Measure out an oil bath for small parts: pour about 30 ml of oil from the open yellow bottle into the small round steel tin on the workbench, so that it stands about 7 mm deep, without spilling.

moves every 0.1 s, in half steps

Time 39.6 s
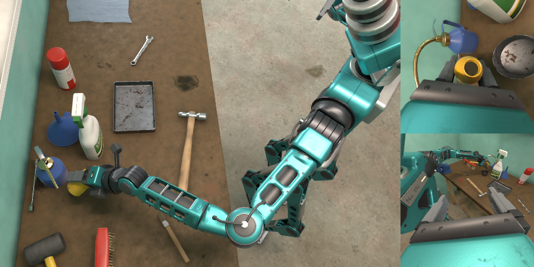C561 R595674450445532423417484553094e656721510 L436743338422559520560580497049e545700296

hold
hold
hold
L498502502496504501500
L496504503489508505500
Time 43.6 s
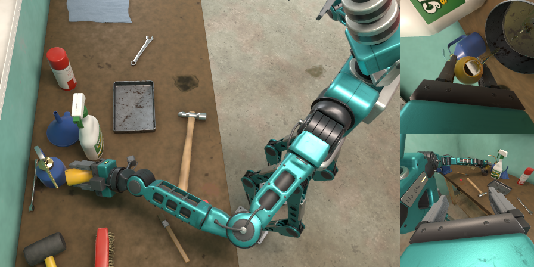C561 R595674450445532423417484553094e656722510 L433743343410536523513573433049e549715299

hold
hold
hold
L500502498504498497500
L501504496509496493500
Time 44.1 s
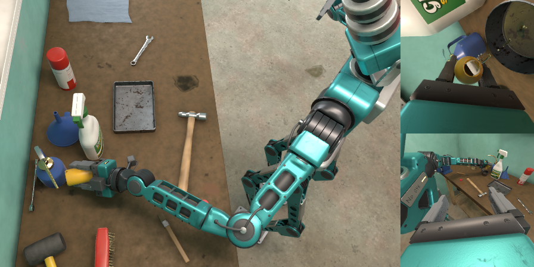C561 R595674450445532423417484553094e656722510 L433744343410537523514574434049e549715299

L501506494516492488500
L501508492522490485500
L501506492524488483500
L501506492521488483500
L501504494514492488500
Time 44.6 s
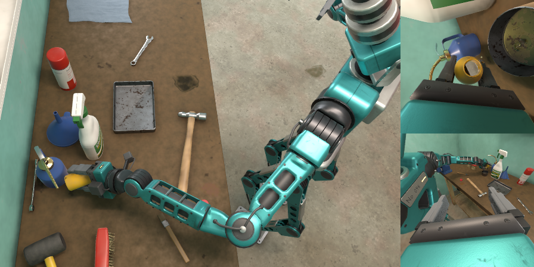C561 R595674450445532423417484553094e656722510 L433745341413545522530582451049e548712299

L500502498509496493500
L502500498505498497500
hold
L500500500
hold
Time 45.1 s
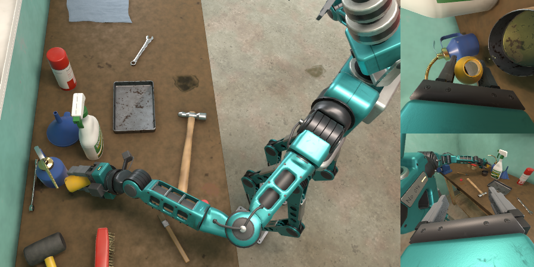C561 R595674450445532423417484553094e656722510 L434746340414547522534583455049e547711298

hold
hold
hold
hold
L502500498505496495500
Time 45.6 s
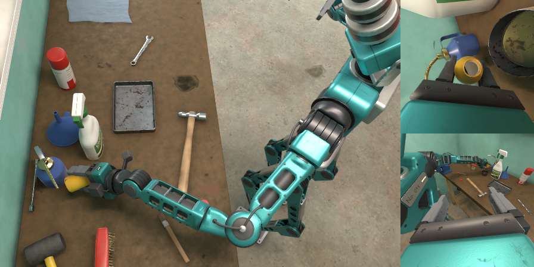C561 R595674450445532423417484553094e656722510 L433746340414547522534583455049e547711299

L502500498512492489500
L503496496518488486500
L505496495522484483500
L505492495524482483500
L507490495526480485500
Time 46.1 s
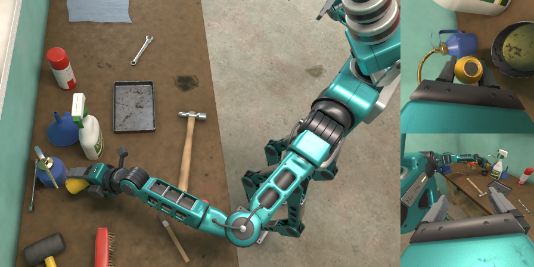C561 R595674450445532423417484553094e656722510 L434745339419554520549583475049e547710299

L507488495526480485500e502508502
L509488495526480483500
L506490497526478485500
L506496497526476487500
L509496495526476489500
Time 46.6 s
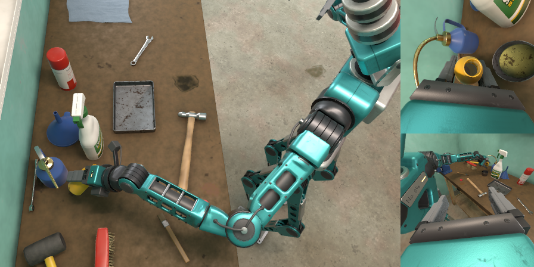C561 R595674451445532423417484553094e656722510 L436742338422560518562578508049e547712299

L511496493524474489500
L511494491522472489500
L511494491521472491500
L513494492521472491500
L515494492519470493500
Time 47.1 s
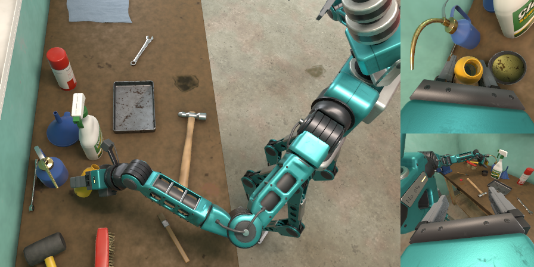C561 R595674450445532423417484553094e656722510 L440741336425564512563566540049e548715300

L515494490519470493500
L517496490519470493500
L518494488519470494500
L518494488519468494500
L518494488519468494500e505520511
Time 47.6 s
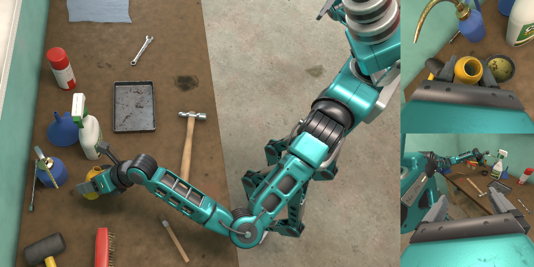C561 R595674450445532423417484553094e656722510 L444739333427568502551553568049e550719301

L520496489521468495500
L522498489519470496500
L520498487519470496500
L520498487519468496500
L522500487519468496500
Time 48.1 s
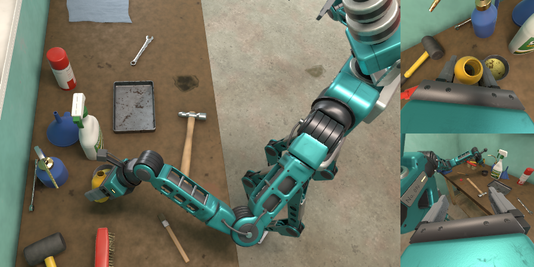C561 R595674450445532423417484553094e656721510 L450739330430571494529536589049e551724303

L524500487520468499500
L524504487520470501500
L524504487520470503500
L524506487520470501500e515508494
L524510487520470501500e515506492
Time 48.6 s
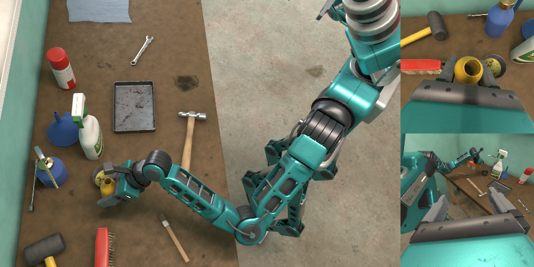C561 R595674451445532423417484553094e656721510 L457740326432573488501517598049e555729304

L526516485520470503500e521510493
L535536482522472503500e536518491
L537552481520476503500
L528560486512486502500
L517560492
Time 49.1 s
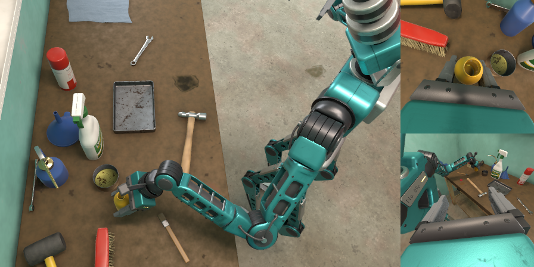C561 R595674450445532423417484553094e656721510 L465748322434574485478501598049e565736303

L508548497
L502530498
L500512500
hold
hold
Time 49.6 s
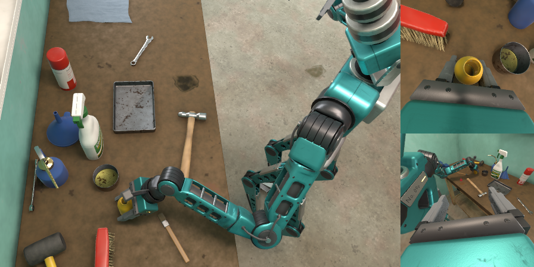C561 R595674450445532423417484553094e656721510 L466757321434574485478500597049e568739304

L500500500
L500500500500500500511
hold
hold
hold
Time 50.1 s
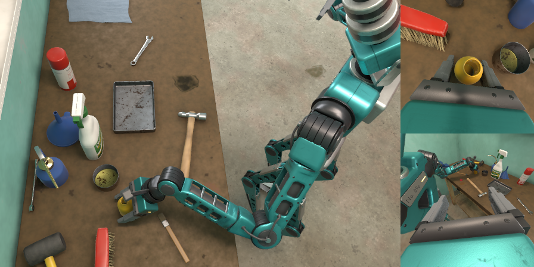C561 R595674450445532423417484553094e656721510 L466757321434574485478500597060e568739304

L500498500
L508490501
L518478504
L529464508
L539452509500500498534
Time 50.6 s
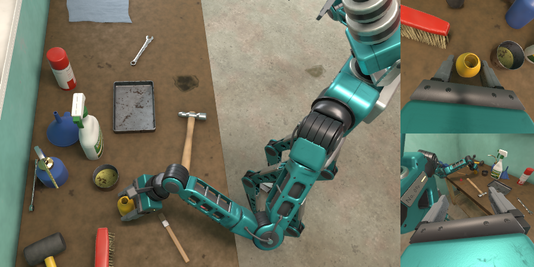C561 R595674450445532423417484553094e656721510 L470753322434574485478500597060e570738303

L545442510
L547436510
L543436510
L537444507e496480481
L527458506500500500500e498470473
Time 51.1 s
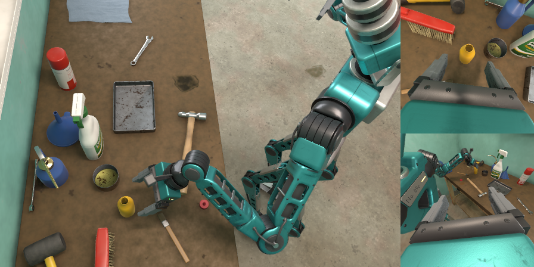C561 R595674451445532423417484553094e656722510 L482736325434574485478500597092e571735300

L518470504e498478482
L510484503
hold
hold
hold
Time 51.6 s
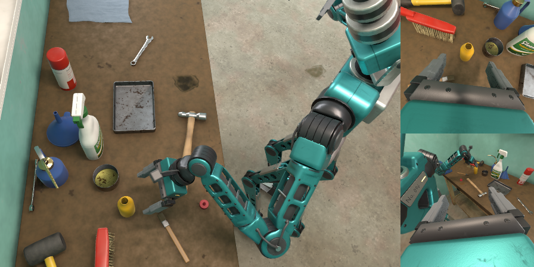C561 R595674450445532423417484553094e656721510 L484732325434574485478500597094e570732297

hold
hold
hold
hold
hold
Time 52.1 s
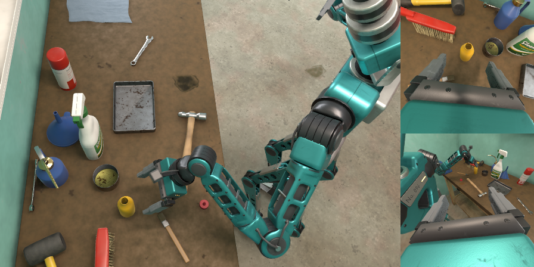C561 R595674450445532423417484553094e656721510 L484732325434574485478500597094e570732297

hold
hold
hold
hold
hold
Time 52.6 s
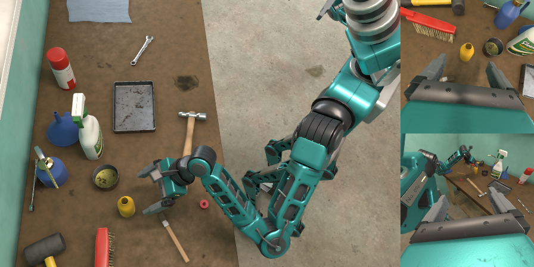C561 R595674450445532423417484553094e656721510 L484732325434574485478500597094e570732297

hold
hold
hold
hold
hold
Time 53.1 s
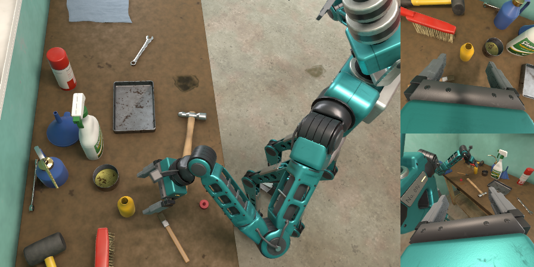C561 R595674450445532423417484553094e656721510 L484732325434574485478500597094e570732297

done
